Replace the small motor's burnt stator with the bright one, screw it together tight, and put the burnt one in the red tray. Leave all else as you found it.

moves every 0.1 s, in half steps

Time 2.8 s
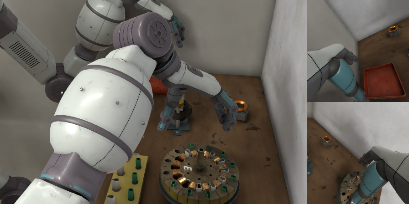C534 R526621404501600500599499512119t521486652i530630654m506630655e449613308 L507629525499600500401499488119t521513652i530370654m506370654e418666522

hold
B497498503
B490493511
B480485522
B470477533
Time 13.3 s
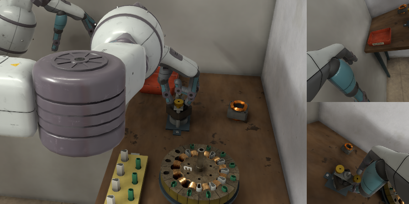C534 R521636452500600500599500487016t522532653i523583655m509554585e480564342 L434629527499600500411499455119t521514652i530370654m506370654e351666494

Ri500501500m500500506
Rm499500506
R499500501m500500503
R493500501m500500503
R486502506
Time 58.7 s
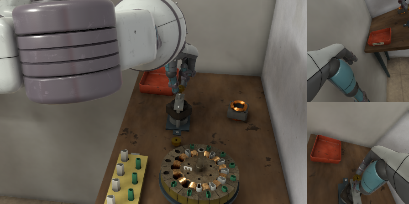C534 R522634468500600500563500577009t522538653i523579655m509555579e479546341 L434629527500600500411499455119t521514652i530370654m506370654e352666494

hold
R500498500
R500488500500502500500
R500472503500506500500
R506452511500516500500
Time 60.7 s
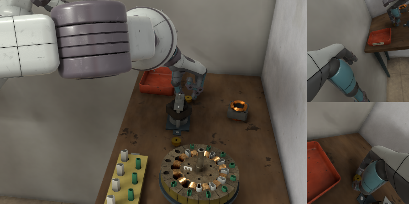C534 R531655485500600500596500529009t522538653i523579655m509555579e479557373 L434629527499600500411499455119t521514652i530370654m506370654e352666494

Rt501508498i501492498
Ri501493498
Rt501506499i501494499
Rt500502500i500498500
Rt500499500i500501500
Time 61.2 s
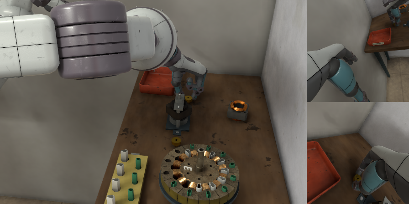C534 R531655485500600500596500529010t522537654i523579655m509555579e479557373 L434629527499600500411499455119t521514652i530370654m506370654e351666494

hold
Rt500499500i500501500
Rt500499500i500501500
Rt500497500i499503500
Rt500496500i499504500
Rm500499504
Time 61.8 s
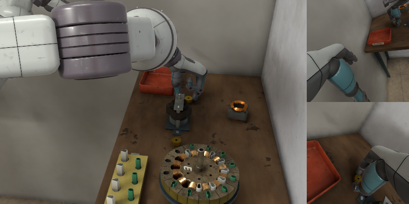C534 R531656485500600500596500529015t521534654i523583655m509555579e479557373 L434629527499600500411499455119t521514652i530370654m506370654e352666494

Ri500501500m500499506
hold
Rm500500509
R500498500m500500507
R500488500m500500506
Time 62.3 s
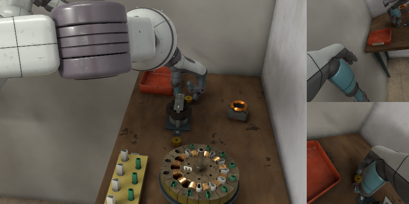C534 R531656485500600500596500529017t521532654i523584655m509554590e479557373 L434629527499600500411499455119t521514652i530370654m506370654e352666494

R500474500
R500452500500504500500t500498500i499502500
R499434501500510500500m500500501
R499412499500516500500e496446501
R496402490500522500500
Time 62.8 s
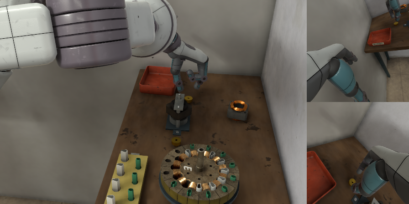C534 R531645485500600500597500525019t521531654i522586655m509554592e479550372 L434629527499600500411499455119t521514652i530370654m506370654e352666494

R488402469500526500500i500500499
R481416448499528501500
R474440424499528501500
R469468411499526501500i500501500
R471504410497524500500
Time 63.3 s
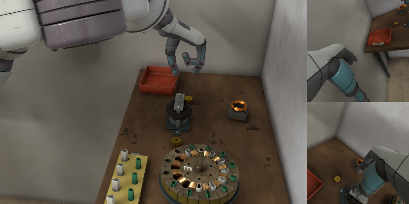C534 R525624471501600501600499500019t521530654i522586654m509554593e478538361 L434630527500600499411499455119t521514652i530370654m506370654e352666494

R475530422497522500500
R484546454499518501500
R493550482497512503500e503516503
R500546497e503516514
R500540500e503516511
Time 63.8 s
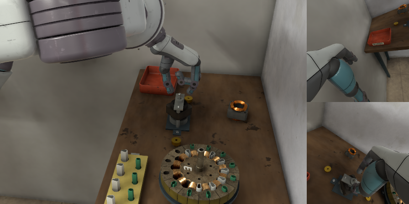C534 R522633460500600500599500487019t521530654i523586655m509554593e479540356 L434629527500600500411499455119t521514652i530370654m506370654e351666494

R499534499500500500500e503516508
R499526499
R500514500
hold
hold
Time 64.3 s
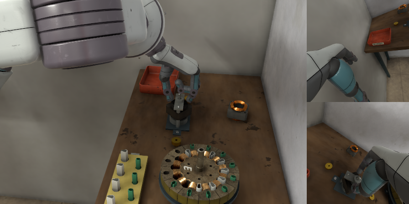C534 R522639460500600500599500487019t521530654i523586655m509554593e479543357 L434629527499600500411499455119t521514652i530370654m506370654e352666494

Rt500503500i500499500
Rt500506500i500496500
hold
Rt500505500i500496500
Rt500505500i500496500
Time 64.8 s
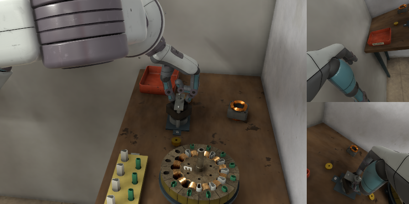C534 R522639460500600500599500487013t521536654i523583655m509554593e479543357 L434629527499600500411499455119t521514652i530370654m506370654e352666494

Rt500505500i500496500
Rt500500499i500496500
Rt500499499i500495500
Rt500504499i500498500
Rt501510498i501495498m500500498
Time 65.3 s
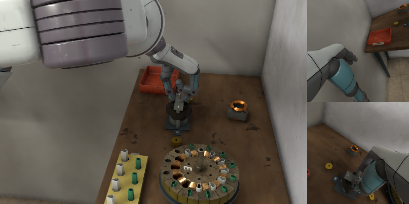C534 R522639460500600500599500487009t521537653i523578655m509554593e479543357 L434630527499600500411499455119t521514652i530370654m506370654e352666494

Rt501515497i501492497m500499496
Ri502490497
Rt501513497m500500496
Rm500500496
Rt501511497i501491497m500500496
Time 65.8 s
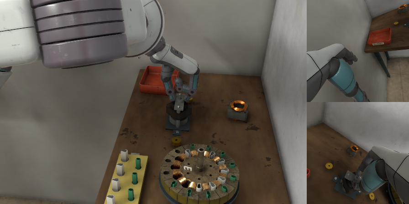C534 R521639460500600500599500487006t521540653i524578655m509554587e479543357 L434629527499600500411499455119t521514652i530370654m506370654e352666494

Rt501512497i501490497m500500496
Rm500500496
R501498499m500500496
R501490499m500500496
R500482500
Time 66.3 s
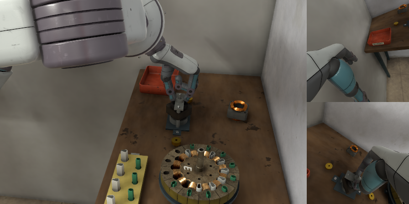C534 R522639460500600500599500487006t521540653i524578654m509554582e479543356 L434630527499600500411499455119t521514652i530370654m506370654e352666494

R500474500m500501498
R500470500
R501468501t502508498i501494499m500502499
R503466500t501505498i500497499
R506456494500496500500t501505499m500501501
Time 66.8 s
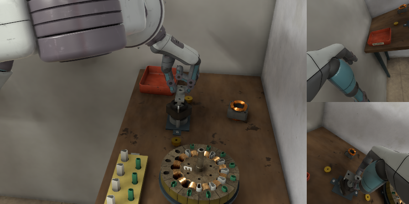C534 R522631460500600500599500487007t522540653i524579655m509556579e478539355 L434630527499600500411499455119t521514652i530370654m506370654e352666494

R515450484500494500500m500500502
R538456461500492500500i501495499
R560472441500490500500
R573498428500488500500i501494499m500500501e495504434
R571522430500486500500e495512439
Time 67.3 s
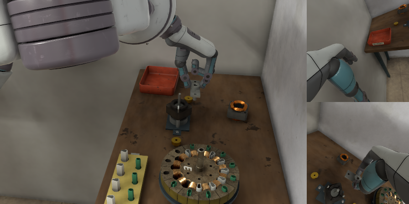C534 R533622449500600500600500495007t522540653i524579655m509555581e477536343 L434629527500600500411499455119t521514652i530370654m506370654e352666494

R560552441500486500500
R545578457500486500500t501507498i501493498
R527596476500486500500t501508498i501492498m500500499
R514598489501488499500t501509498i501491498m500500498
R503586497501490499500t501510497i501490497
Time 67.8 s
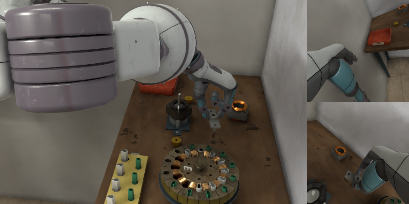C534 R543641439500600499600500507007t522540653i524579655m509556580e478547336 L434630527499600500411499455119t521514652i530370654m506370654e352666494

R499568499t501511497i501489497e504530507
R497544500
R499528501500498500500t501508498i501493498
R499518501t501505499i501496499
R500514500m500500501
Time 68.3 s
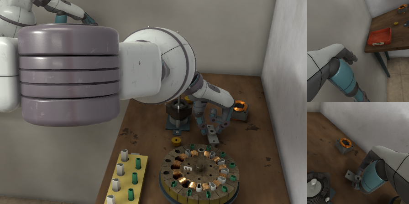C534 R543653439500600499599500510007t522540653i523579655m509555579e479552338 L434629527499600500411499455119t521514652i530370654m506370654e351666494

R500508500501500499500t501504499m500500502
Ri500495499
Rt500505499
hold
Rt500504499i500496499
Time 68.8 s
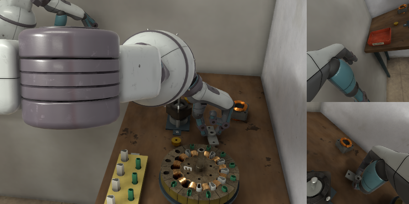C534 R543654439500600500599500510007t521540653i523579655m509555581e479553337 L434629527499600500411499455119t521514652i530370654m506370654e351666494

Rt500501500i500499500
Rt500499500i500501500
hold
Rt500499500i500501500
Rt501499500i500501500
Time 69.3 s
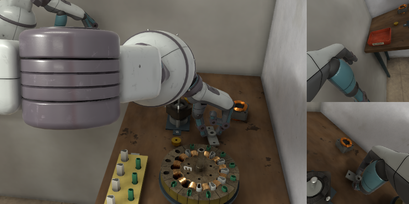C534 R543654439500600500599500510009t521538654i523580655m509555581e479553337 L434630527499600500411499455119t521514652i530370654m506370654e352666494

Rt501497500i500503500
R500500500t500496500i499504500
Rt500495500m500500503
Ri500501500m500500507
R500498500m500499505
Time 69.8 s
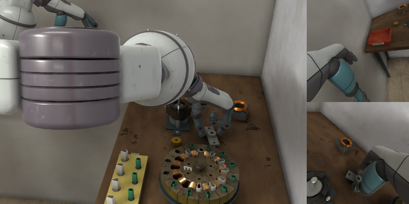C534 R543654439500600500599500510016t522533654i523584655m509555586e479553337 L434629527499600500411499455119t521514652i530370654m506370654e352666494

R500488500i500499500m500500503
R500472500t500499500i499500500m500500503
R500448500500492500500t500495500i499504500
R497426503500484500500t500492500i499507500
R492408509500476500500t500489500i499510500m499500503e490454473
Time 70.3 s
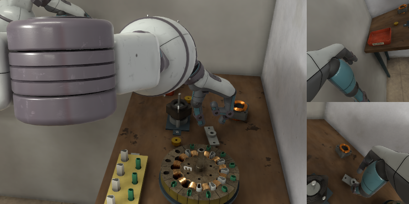C534 R543642440501600500598499517024t521527654i522589655m509555589e478548334 L434630527499600500411499455119t521514652i530370654m506370654e352666494

R482398519499470501500t500489500i499511500e488448477
R465404533500468503500t500488500i500511500e489448483
R452414549501466501500t500488500i500511500m500500502
R437436562500466500500t500488500i500511500
R431454570500468500500t500489500i500511500
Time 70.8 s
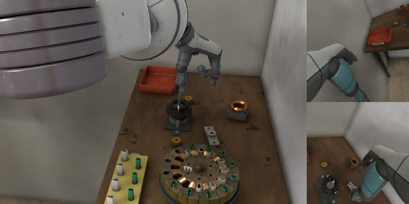C534 R531620451501600500589499545050t521510654i522606655m508555593e475537331 L434629527499600500411499455119t521514652i530370654m506370654e352666494

R434488564500470503500t500491500i500509500
R445518553500472503500
R468534530501480501500e506510517
R489532511501488501500e503510506
R499518501
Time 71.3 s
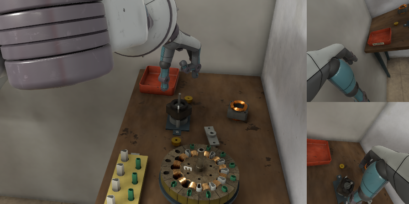C534 R521625460500600500579500561061t521502654i522613655m508555593e476537336 L434629527499600500411499455119t521514652i530370654m506370654e352666494

hold
hold
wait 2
Rt500499500i501503500m500500505
Rt500494500i503508500m499502525
Rt500488499i506513499m498528550
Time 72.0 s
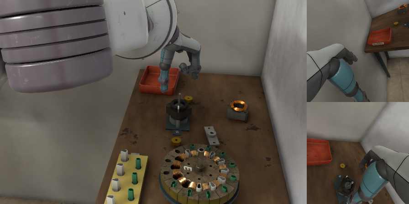C534 R521625460500600500579500561064t521501654i523617655m508554601e476538336 L434629527499600500411499455119t521514652i530370654m506370654e352666494

Rt500486499i507513499m498566554
Rt500490498m499564535
Rm500548511
Rm500522500
hold
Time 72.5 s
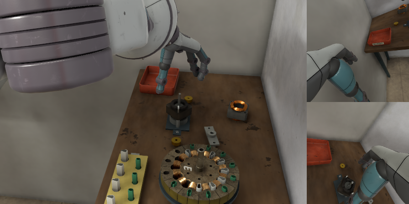C534 R521625460500600500579500561119t521487652i529628654m506626655e476538336 L434630527499600500411499455119t521514652i530370654m506370654e352666494

hold
hold
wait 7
R500512500t500504501i500499500m500499500
R500526500t500510502i500496501m500496500
R497546500t500513501i500493500m500492500
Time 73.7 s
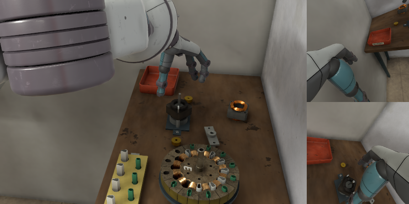C534 R521629460500600500580500561112t521493653i529622656m506628654e477539336 L434629527499600500411499455119t521514652i530370654m506370654e352666494

R497558500t500514501i501494499m500490500
R497558500t500512500i501495498m500489500
R500550500t500511500i500494499m500489500
R500542500t500506500i500492500m500489500
R500544500t500504500i500494500m500489500e503518506
